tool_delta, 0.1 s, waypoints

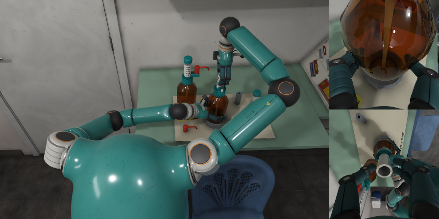R 212 738 864, -1 100 0, 8 0 -100, 38, tips 0 -28 145, 12 27 147, -12 27 146. L 213 939 864, 77 47 43, 49 0 -87, 87, tips 0 54 145, 12 -50 146, -12 -51 146. Base. Camera 1880, -2 73 68, 100 3 0

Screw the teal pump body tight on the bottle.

R501499499500500500487t500507500i500492500m500493500 L500500500499499501486t500463496i500529496m500531497 B500500500
